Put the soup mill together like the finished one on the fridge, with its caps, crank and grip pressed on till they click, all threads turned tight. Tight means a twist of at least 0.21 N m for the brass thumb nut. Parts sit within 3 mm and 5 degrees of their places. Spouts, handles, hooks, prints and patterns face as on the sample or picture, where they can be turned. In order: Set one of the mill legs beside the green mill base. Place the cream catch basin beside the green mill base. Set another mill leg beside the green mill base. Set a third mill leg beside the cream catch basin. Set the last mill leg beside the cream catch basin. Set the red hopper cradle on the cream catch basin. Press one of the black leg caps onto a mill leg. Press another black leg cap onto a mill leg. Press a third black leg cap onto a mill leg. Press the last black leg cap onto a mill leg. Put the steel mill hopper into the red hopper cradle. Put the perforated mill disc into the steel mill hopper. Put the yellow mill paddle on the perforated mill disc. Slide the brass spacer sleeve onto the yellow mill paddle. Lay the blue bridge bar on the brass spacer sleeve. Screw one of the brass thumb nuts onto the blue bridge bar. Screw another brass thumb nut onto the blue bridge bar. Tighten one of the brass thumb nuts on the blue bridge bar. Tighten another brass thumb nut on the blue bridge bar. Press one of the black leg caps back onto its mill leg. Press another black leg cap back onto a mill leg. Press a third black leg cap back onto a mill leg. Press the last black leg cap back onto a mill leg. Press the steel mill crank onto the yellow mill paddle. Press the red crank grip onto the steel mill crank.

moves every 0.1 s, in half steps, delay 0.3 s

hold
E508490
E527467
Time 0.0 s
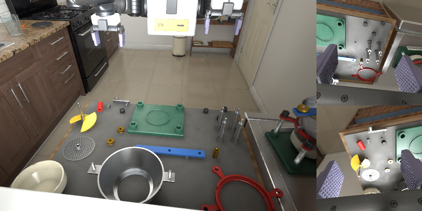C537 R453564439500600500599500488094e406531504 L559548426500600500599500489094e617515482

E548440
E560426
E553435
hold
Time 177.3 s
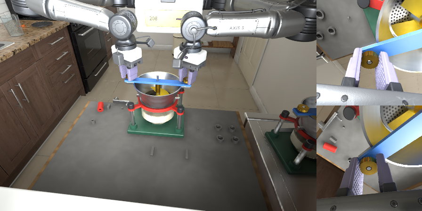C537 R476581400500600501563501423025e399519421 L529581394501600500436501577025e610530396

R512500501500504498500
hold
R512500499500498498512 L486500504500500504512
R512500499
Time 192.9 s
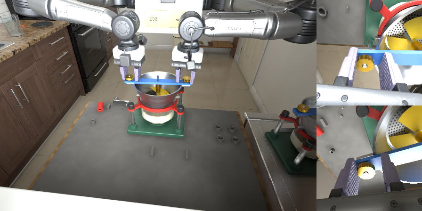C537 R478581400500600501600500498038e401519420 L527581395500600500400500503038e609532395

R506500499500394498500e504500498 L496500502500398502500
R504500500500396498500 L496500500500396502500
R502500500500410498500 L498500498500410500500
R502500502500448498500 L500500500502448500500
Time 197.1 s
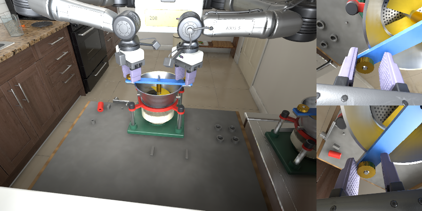C537 R479581400500600501565501424037e401519419 L526581395500600500435500576037e608530395

R500500500500410500500e502494500 L500502500502410500500e498498500
R500500500500408498500 L500500500502408500500
R502500500500408498500 L498500502500408500500
R504500500500408498500 L498500504500408500500
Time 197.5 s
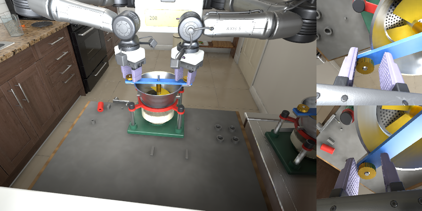C537 R479581400500600501588501453038e401518419 L526581395500600500412500547037e608531395

R506500497498408498500e504498498 L496500504500408502500
R510500497498406496500 L494500503500408502500
R512498499500406496500 L492498501500408502500
R506498499500412498462e504496498 L492498501500414502462
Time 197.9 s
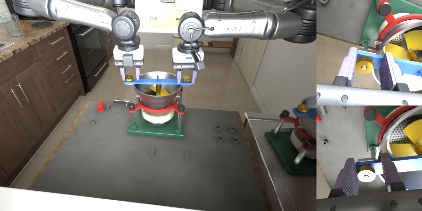C537 R478581400499600502598501520039e401518420 L527581395501600500402501479039e609532395

R502500500500446498500 L496500498500446500500
hold
hold
R502500500500500500500
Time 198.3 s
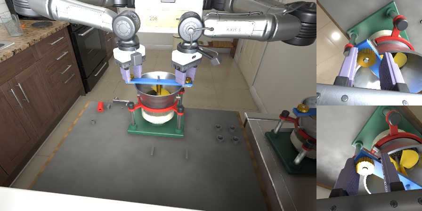C537 R479581400500600501566500575037e401518419 L526581395500600500434500425037e608533395

hold
hold
hold
R500500500500504500500 L500500500500506502500
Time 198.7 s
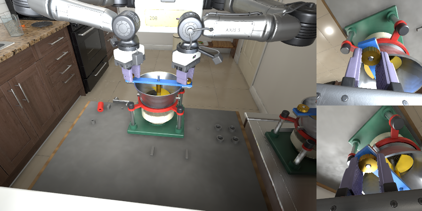C537 R479581400500600501564499577025e401518419 L526581395500600500437500423025e608533395

R500500500500522500500 L500500500500542502500
R500500500500540500500 L500500500500574500500
R502500500500532500500 L498500500498556500500
L496500498498522502500
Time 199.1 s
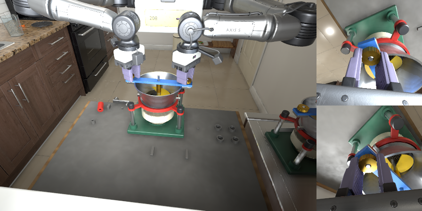C537 R479581400500600501569499573025e401518419 L526581395500600500427500432025e608533395

hold
hold
R504500500500542500500 L494500499500526502500
R504500500500578502500e502494498 L494500499500544502500
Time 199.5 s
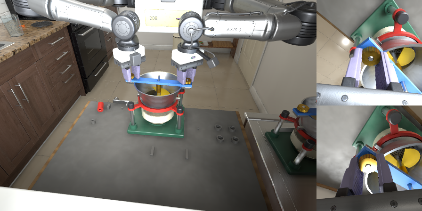C537 R479581400500600501578499563025e401519420 L527581395500600500413500451025e608533395

R504500502500560500500 L492500499500534502500e498496498
Le494492497
hold
hold
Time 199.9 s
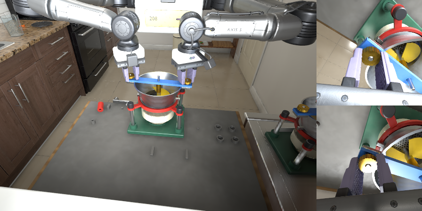C537 R478581400500600501595500531025e401518420 L527581395500600500405500470025e609532395

R508500499500524498500 L492500503500526502500
R508500499500544498500 L492500503500544502500
R510500499500534498500 L490500501500534502500
hold
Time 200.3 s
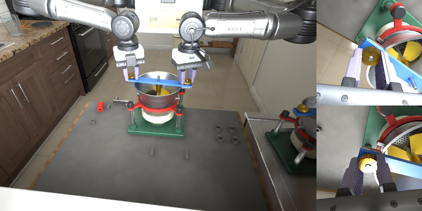C537 R478581400500600501597500523025e401518420 L527581395500600500403500477025e609532395

hold
R512500499500524498500 L488500503500526502500
R512500499500544498500 L488500503500546502500
R514500498500532498500 L486500502500536504500
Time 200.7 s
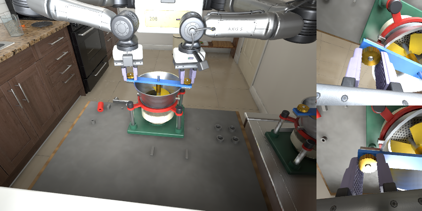C537 R478581400500600501600500508025e400518420 L528581395501600500400501490025e609531395

R514500498500512498500
hold
hold
R516500498500526496500
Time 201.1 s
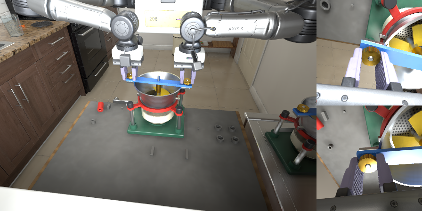C537 R477581400499600501599501488025e400519420 L528581395501600500401501511025e609531396

R516500498500544496500
R516500498500532496500 L482500504
hold
hold
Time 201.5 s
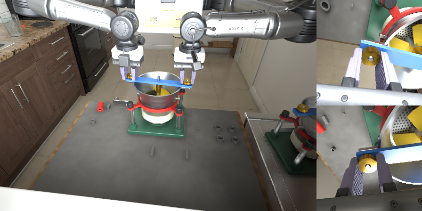C537 R477581400499600501596502472025e400519420 L528581395501600500401501511025e609531396

R518500498498526496500e509494493
R518500498498546498500
R518500498500534496500
hold
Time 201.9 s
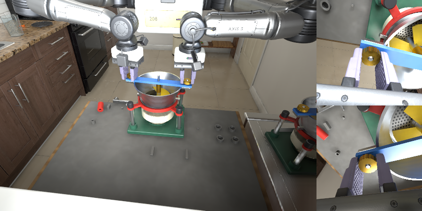C537 R477581400499600501592502461025e400518420 L528581395501600500401501511025e609531396

hold
R520500498498524496500
R520500498498544496500
R522500498499532494500
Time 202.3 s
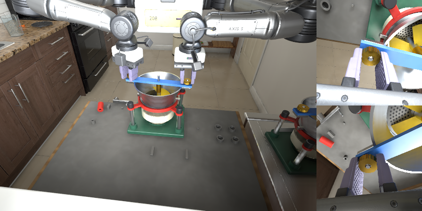C537 R477581400498600502586502448025e400518420 L528581395501600500401501511025e609531396

R522500496499512494500
hold
hold
R522500498497526494500
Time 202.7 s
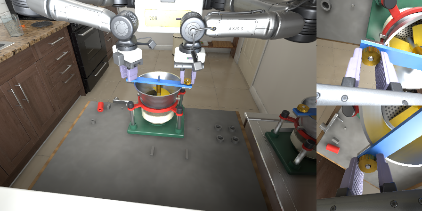C537 R476581401498600502573503432025e400518420 L529581395502600500401502510025e610531396

R522500498497544494500
R522500498499532494500
hold
R524500495499504494500
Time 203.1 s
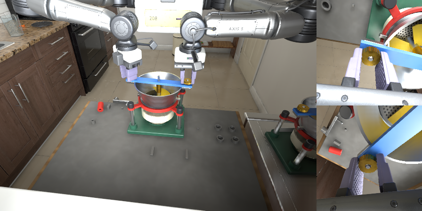C537 R476581401498600501561503421025e400519420 L529581395502600500401502510025e610531396

hold
hold
R522498498
R522498498499500494512
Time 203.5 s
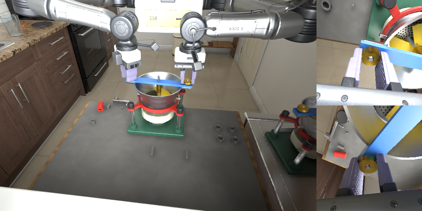C537 R476581400497600502557503418025e400519420 L529581395502600500401502510025e610531396

hold
hold
hold
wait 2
R500500498500484498500
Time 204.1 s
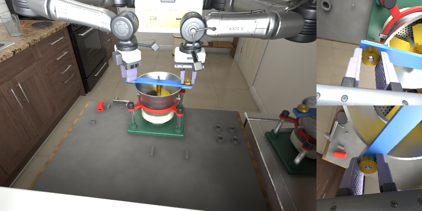C537 R478581400498600501557502418031e401519419 L528581395501600500401501511025e608531395

R500500498500448498500e500496500
R500500498498418498500
R500500496498408498500
R499500494500406498500
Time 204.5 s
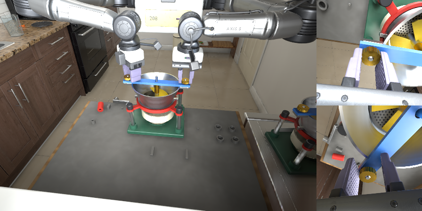C537 R479581400500600502565501424038e401519419 L527581395501600501401501512025e608531395

R503500492500406496500e502496500
R507500491498406496500
R511500491497404494500
R515498490499402494500
